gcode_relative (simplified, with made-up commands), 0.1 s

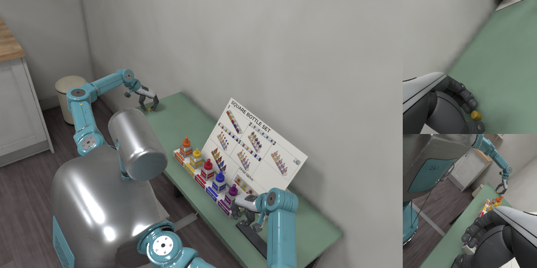R 390 -241 151, 0 1 -100, -3 100 1, 21, tips 15 29 124, 24 65 125, 7 65 126. L 511 595 21, 0 0 -100, -94 34 0, 25, tips 15 -27 124, 23 -67 125, 6 -66 125. Base. Camera -148 -657 1092, 47 58 -66, 81 -59 6

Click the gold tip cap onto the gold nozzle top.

T1 G91 G1 X0.0 Y0.0 Z0.0 A0.0 B0.0 C0.0 S21.6
T2 G91 G1 X0.0 Y0.0 Z0.0 A0.0 B0.0 C0.0 S24.9
